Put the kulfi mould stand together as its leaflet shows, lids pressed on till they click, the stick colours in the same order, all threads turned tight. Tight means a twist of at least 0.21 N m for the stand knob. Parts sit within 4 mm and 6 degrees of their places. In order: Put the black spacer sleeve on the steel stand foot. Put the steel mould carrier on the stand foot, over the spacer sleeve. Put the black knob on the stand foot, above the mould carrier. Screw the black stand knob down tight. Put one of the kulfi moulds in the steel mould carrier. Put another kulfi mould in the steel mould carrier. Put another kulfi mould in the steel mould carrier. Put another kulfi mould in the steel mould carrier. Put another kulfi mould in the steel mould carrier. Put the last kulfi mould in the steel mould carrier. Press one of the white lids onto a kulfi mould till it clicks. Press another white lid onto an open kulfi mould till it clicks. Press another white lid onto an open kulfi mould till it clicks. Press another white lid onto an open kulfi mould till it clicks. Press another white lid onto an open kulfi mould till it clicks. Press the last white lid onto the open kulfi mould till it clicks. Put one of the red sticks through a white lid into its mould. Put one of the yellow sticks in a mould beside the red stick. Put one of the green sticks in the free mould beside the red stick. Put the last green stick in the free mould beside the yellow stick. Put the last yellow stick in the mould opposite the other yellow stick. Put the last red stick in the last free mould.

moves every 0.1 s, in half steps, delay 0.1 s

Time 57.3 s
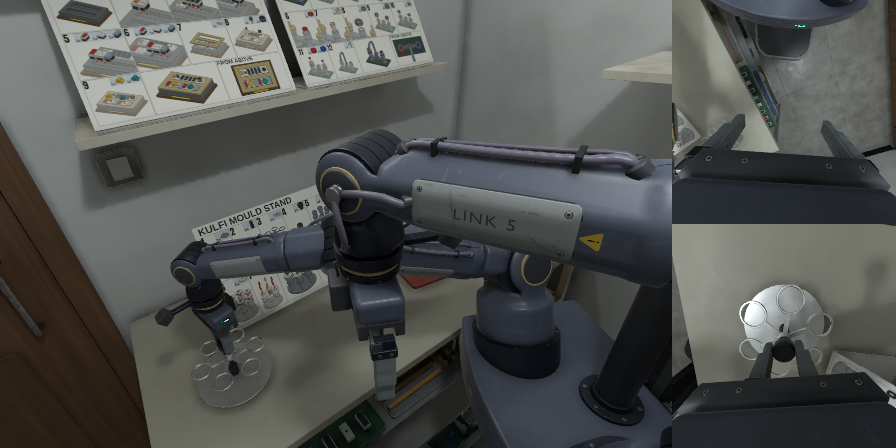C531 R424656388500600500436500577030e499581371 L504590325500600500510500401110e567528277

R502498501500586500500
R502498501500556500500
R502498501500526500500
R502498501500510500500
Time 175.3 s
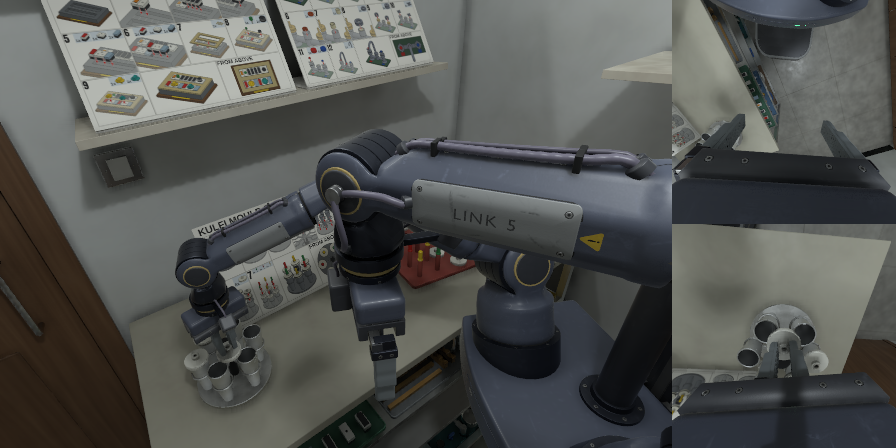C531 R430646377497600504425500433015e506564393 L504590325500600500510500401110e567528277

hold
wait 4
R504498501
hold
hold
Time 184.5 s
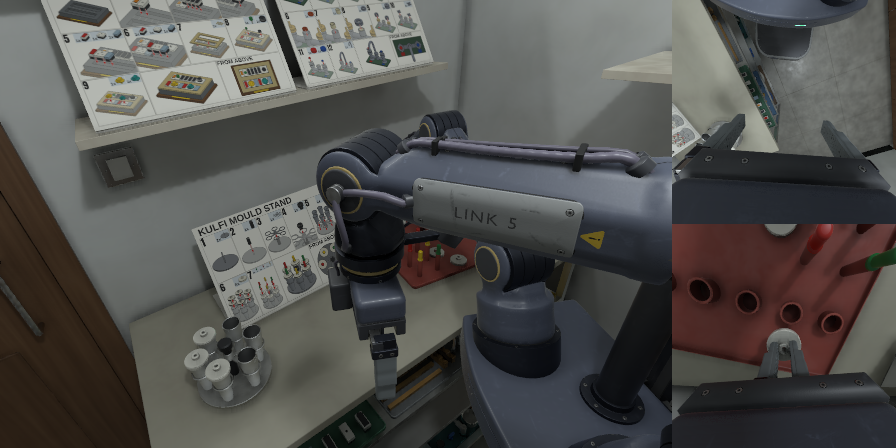C531 R541665522500600500425500434015e559566460 L504590325500600500510500401110e567528277

R434482382500500500500
R432482381
R431482385
R427482386
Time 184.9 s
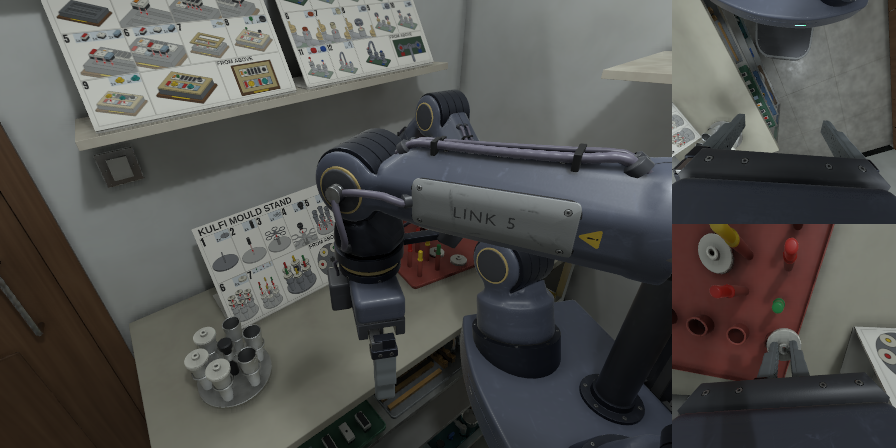C531 R528662499500600500425501434015e555552448 L504590325500600500510500401110e567528277

R425482386
R422482389
R418482390
R415482395
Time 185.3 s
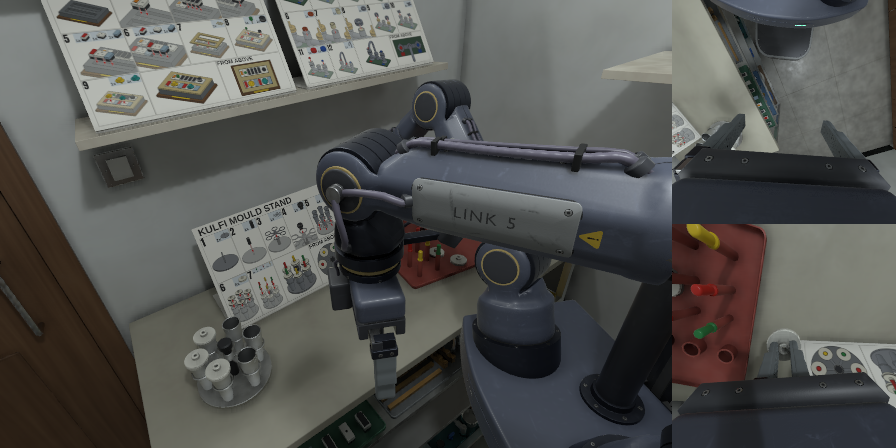C531 R512659476500600500425501434015e551545438 L504590325500600500510500401110e567528277

R414482399
R408484401e468500479
R407484405
R403482406
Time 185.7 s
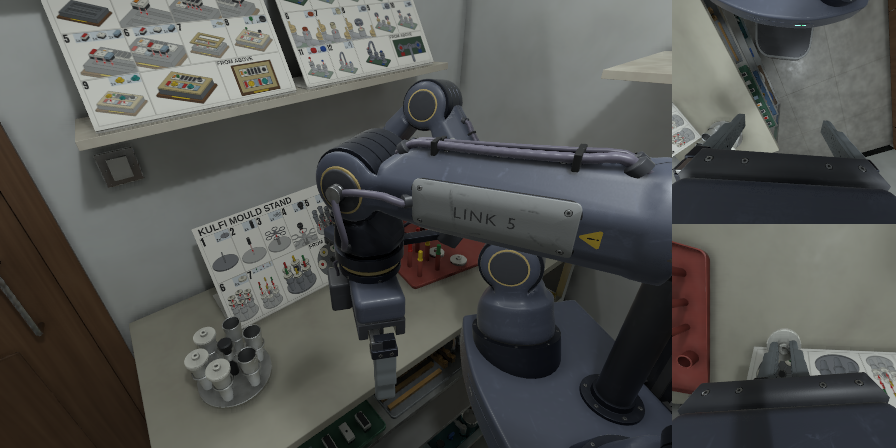C531 R493655456500600500425501434015e545543431 L504590325500600500510500401110e567528278

R400482411
R399482413
R398482418
R396482420
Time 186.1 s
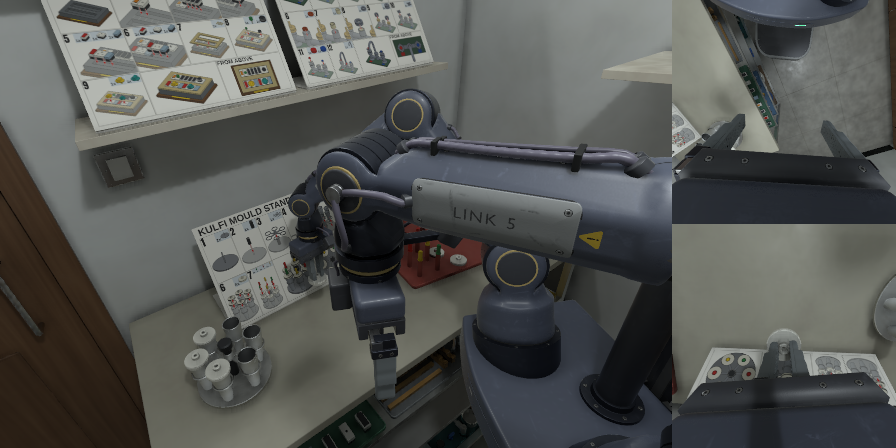C531 R472652438501600500425501434015e535546426 L504590325500600500510500401110e567528277

R390482420
R388484422
R389484424
R394484429
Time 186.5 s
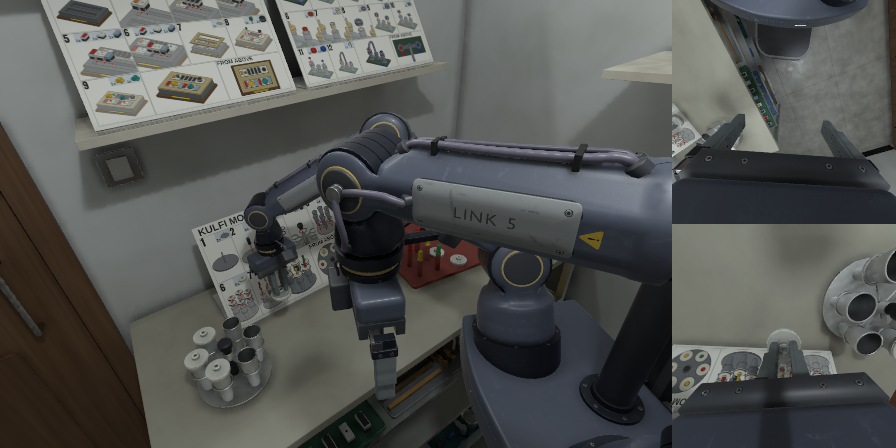C531 R450649422501600500425501434015e521553418 L504590325500600500510500401110e567528277

R400484434
R427488452
R451490469
R480494484
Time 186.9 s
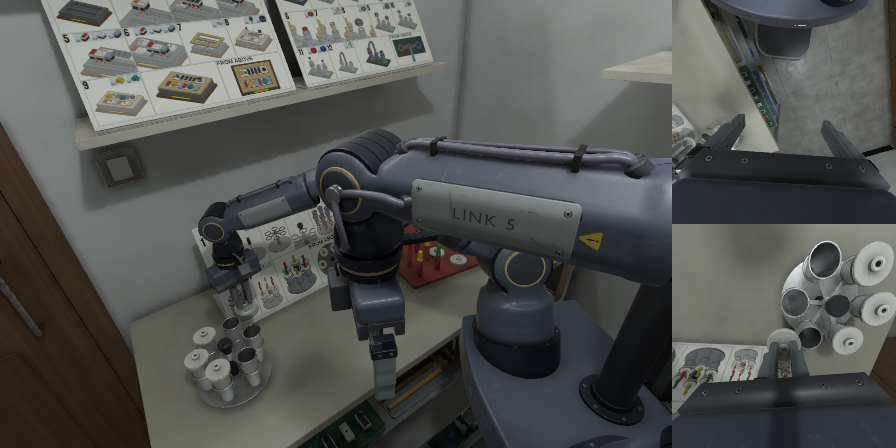C531 R431647410501600500425501434015e507566409 L504590325500600500510500401110e567528277

R494496493
hold
hold
R490500492
R479504482
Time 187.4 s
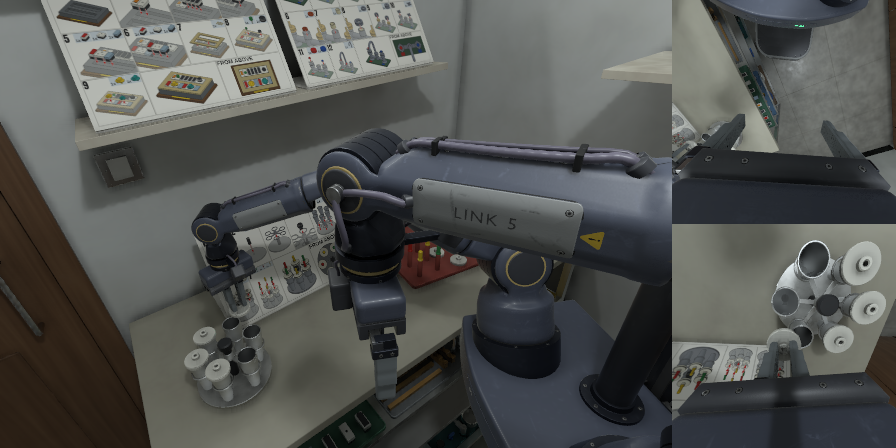C531 R429646409500600500425500434015e505568407 L504590325500600500510500401110e567528277

R473516476
R476526477
R484528485
R494522493
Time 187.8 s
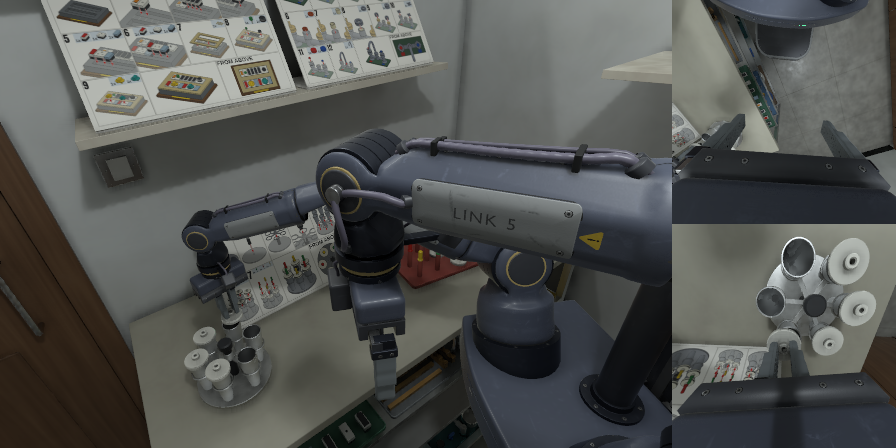C531 R424649405501600500425500434015e501575404 L504590325500600500510500401110e567528277

R502518500
R504520499
R502526500
R500532500
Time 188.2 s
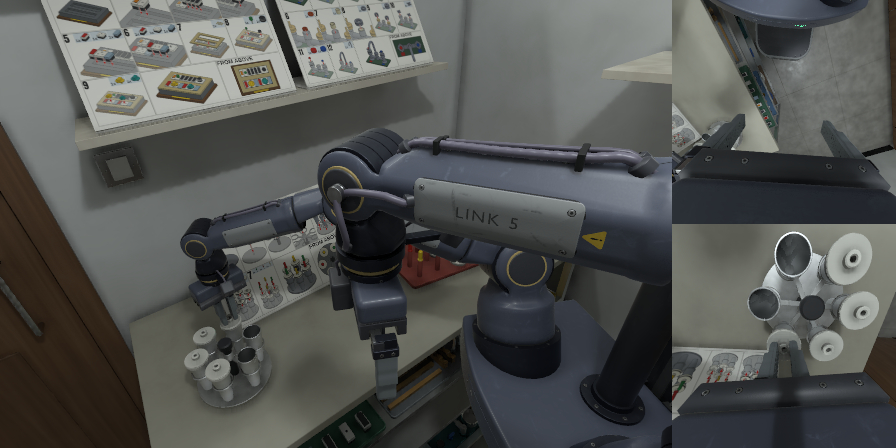C531 R424652404501600500425500434015e500577403 L505590325500600500510500401110e567528277

R500532500
hold
R502516501
R502510501
R502506501
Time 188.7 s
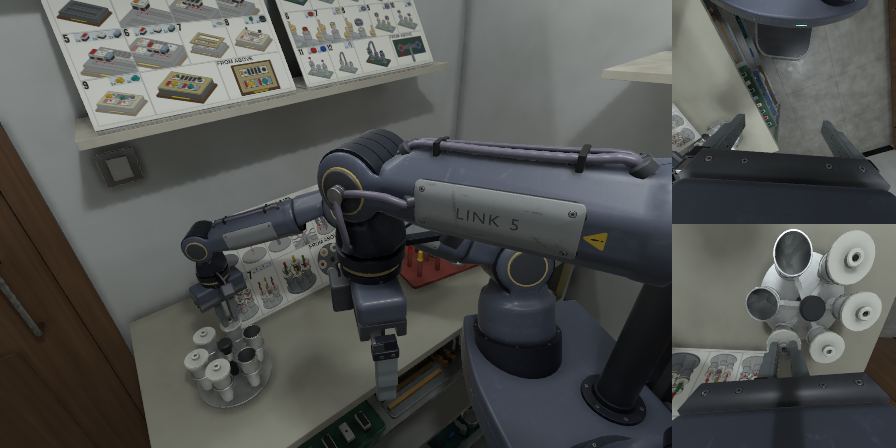C531 R423654404500600500425500434015e500578403 L504590324500600500510500401110e566528278

R502502500
R502500500
hold
hold
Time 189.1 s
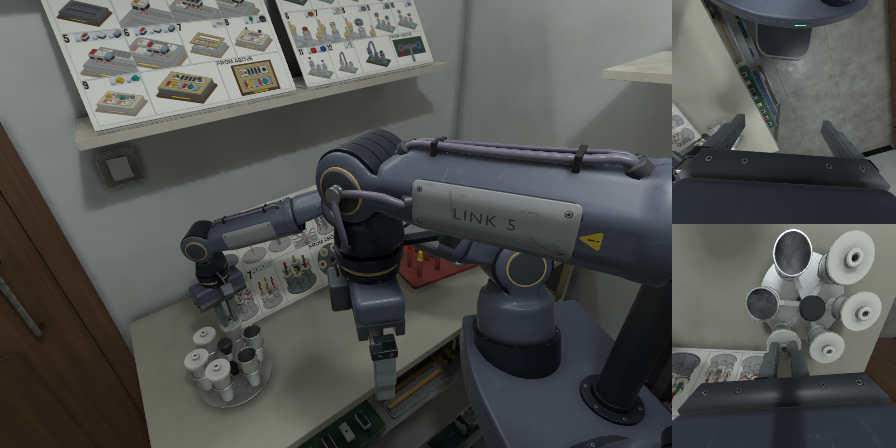C531 R423653404501600500425501434015e500578403 L504590325500600500510500401110e567528277

R502500501500500502513
R502498501
hold
hold
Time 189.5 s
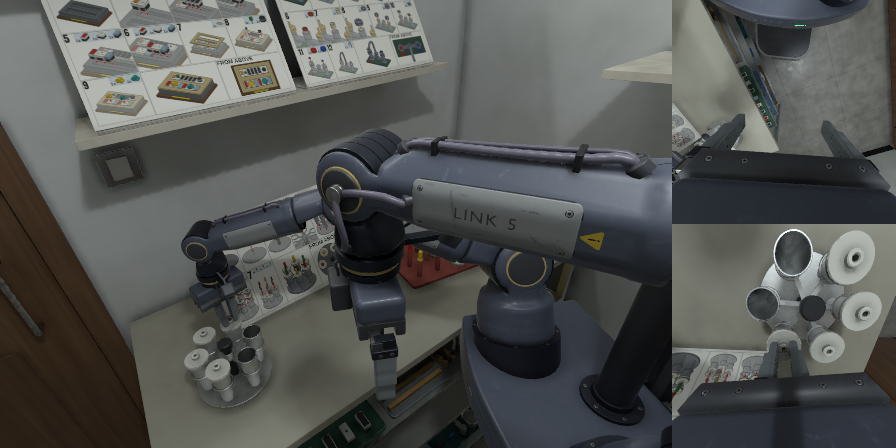C531 R423653404500600500425500434015e500577403 L504590325500600500510500401110e567528277

hold
R504494499
R504480499
R509460502
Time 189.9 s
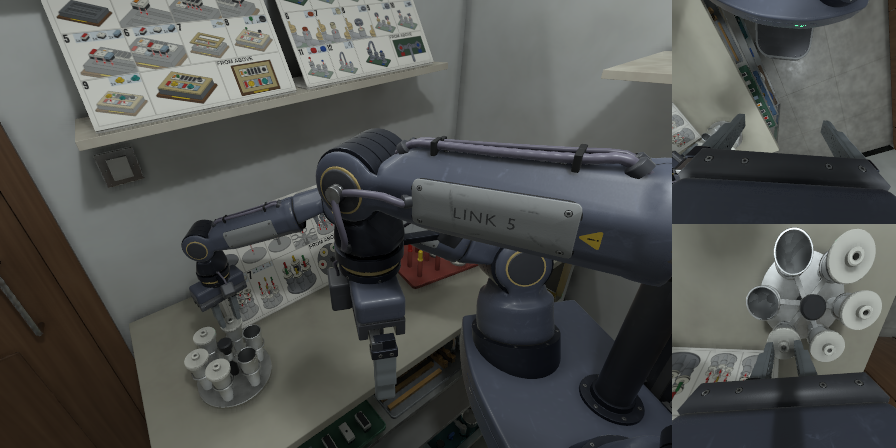C531 R423653405500600500425500434028e500577404 L504590325500600500510500401110e567528277

R535442518500496500500
R567436537500492500503
R598456556500490500500
R615486565500490500500e583416560
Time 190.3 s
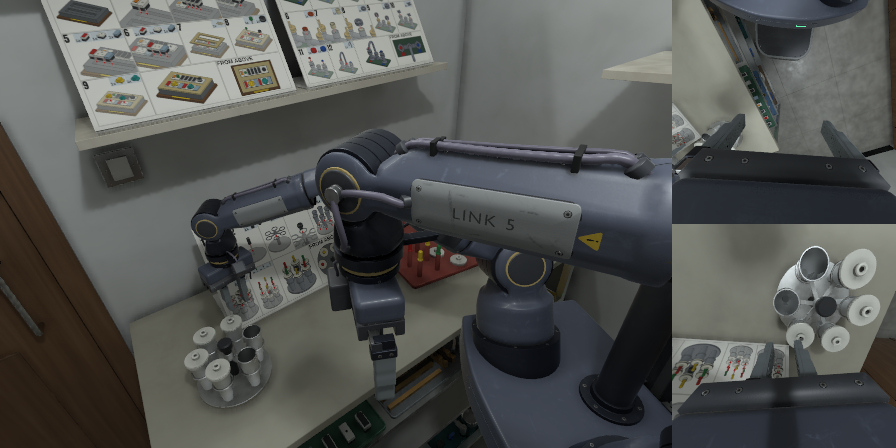C531 R432642410500600500428500431028e507566407 L504590325500600500510500401110e567528277

R622504571500488498500
R622506571500486498500
R624504571500488500500
R622504569500488500500
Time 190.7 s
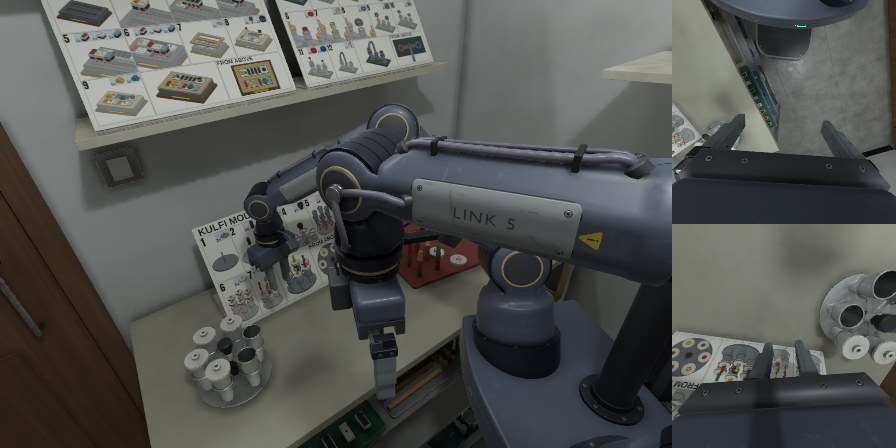C531 R456643424500600500434500425031e524550419 L504590325500600500510500401110e567528277

R625504573500488498500
R625506573500488498500
R625506573500488498500
R624504571500488500500
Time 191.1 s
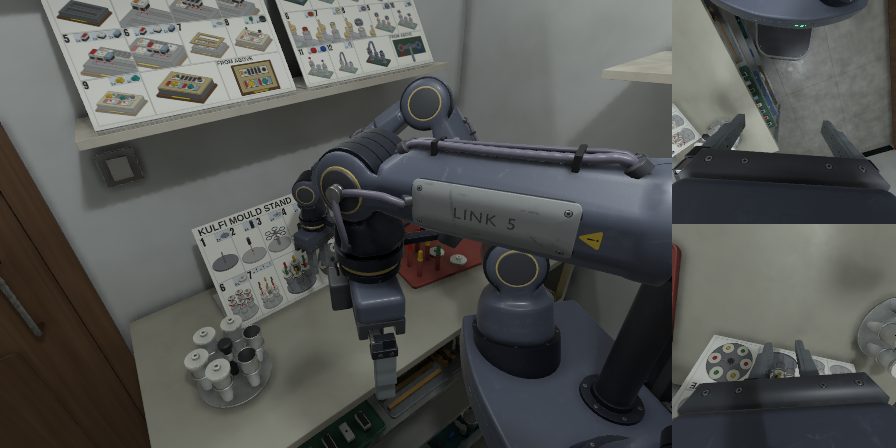C531 R481644439500600500441500420031e542541425 L504590325500600500510500401110e567528277

R622504569500488500500
R624504571500488500500
R622504571500488498500
R622504571501486498500
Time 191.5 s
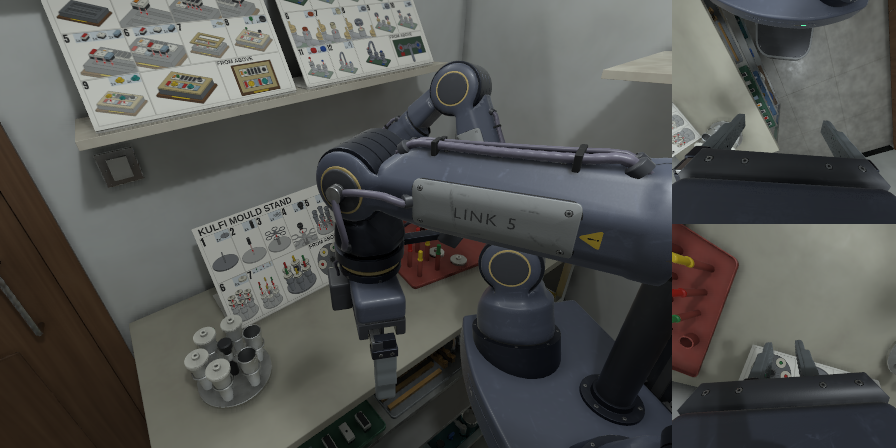C531 R506645454499600499448499415031e557536426 L504590325500600500510500401110e567528278

R625506573502486500500
R624506571500488500500
R624504571500488500500
R620504570502488500500
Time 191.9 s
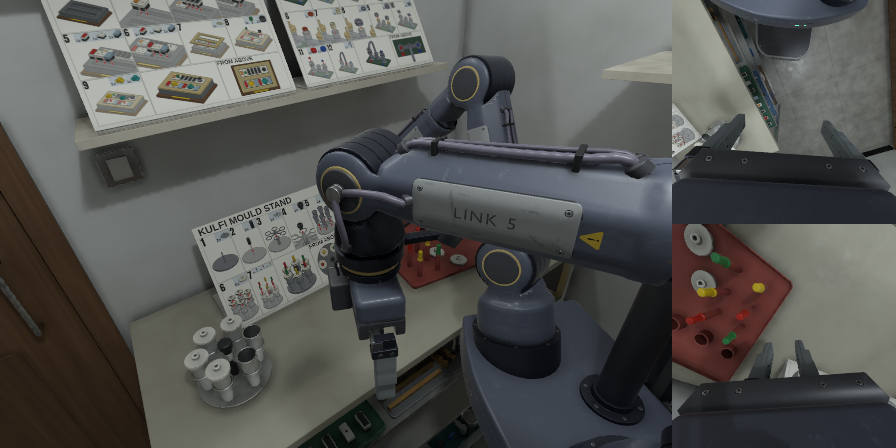C531 R531647469500600499455499410031e566534425 L504590325500600500510500401110e567528278

R620504570502486500500
R622506569500486498500
R622518569500488498500
R612536563502488500500
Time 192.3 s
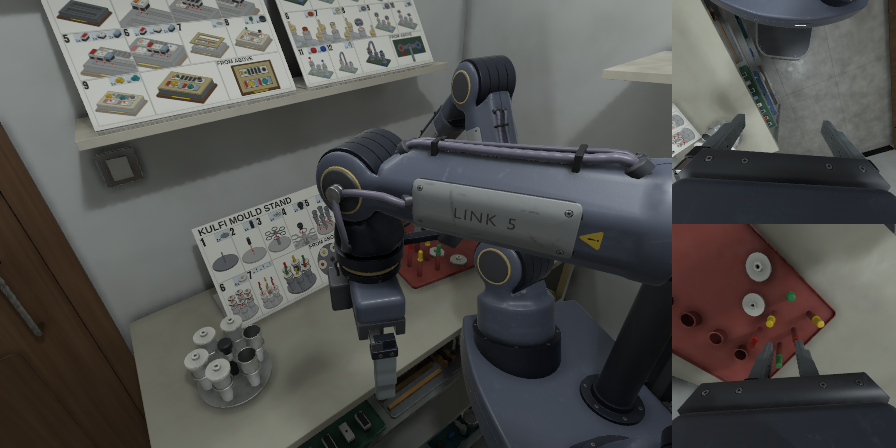C531 R555648484500600499464499407031e567535428 L504590325500600500510500401110e567528278

R581572544
R545598524500494500500
R518592508
R504562501
